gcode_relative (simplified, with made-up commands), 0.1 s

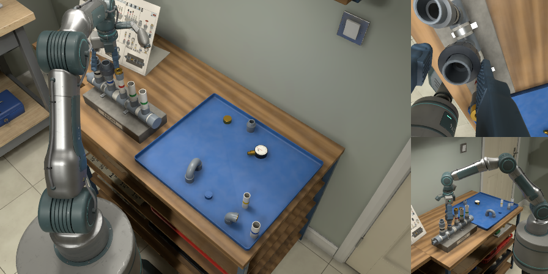R 522 387 208, 0 0 -100, 77 -64 0, 63. Base. Camera -138 -607 1209, 48 40 -78, 65 -76 1

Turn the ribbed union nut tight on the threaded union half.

G91 G1 X-0.3 Y-0.1 Z9.3
